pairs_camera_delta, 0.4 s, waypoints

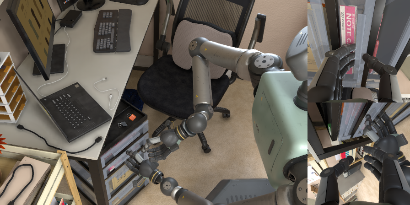R -21 200 1304, -80 52 30, 57 51 64, 24, tips 0 -22 145, 23 20 147, 0 20 146, -23 20 146. L -111 237 1443, -75 -48 45, 1 -70 -72, 12, tips 0 18 142, 23 -12 147, 0 -12 147, -23 -11 147. Camera 1614, 0 -71 -70

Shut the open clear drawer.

R: position x=+0 y=-1 z=+1 grip=+1 thumb thumb_x=+0 thumb_y=+0 thumb_z=+0 index index_x=+0 index_y=+0 index_z=+0 middle middle_x=+0 middle_y=+0 middle_z=+0 ring ring_x=+0 ring_y=+0 ring_z=+0 | L: position x=+14 y=+5 z=-6 rotation rx=-0.7 ry=+0.0 rz=-0.1 grip=+31 thumb thumb_x=+0 thumb_y=+20 thumb_z=+4 index index_x=+0 index_y=-13 index_z=+0 middle middle_x=+0 middle_y=-12 middle_z=+0 ring ring_x=+0 ring_y=-13 ring_z=+0
